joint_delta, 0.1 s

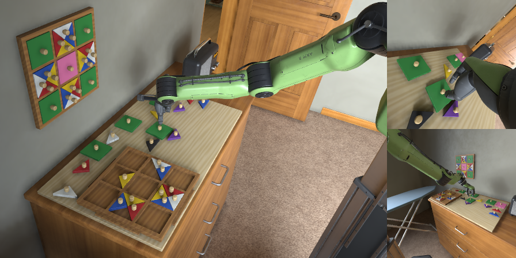R joints 16 41 56 -81 94, 389 -627 75, -3 -4 -100, -34 -94 4, 12, tips 15 28 125, 15 66 126, 7 43 74, -10 40 66. Torso joints 877. Base. Camera 751 291 802, -38 -69 -61, -91 40 11

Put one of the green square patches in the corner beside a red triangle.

R500499501499500501t500500500i499501500m500500500r500500500 B500500501
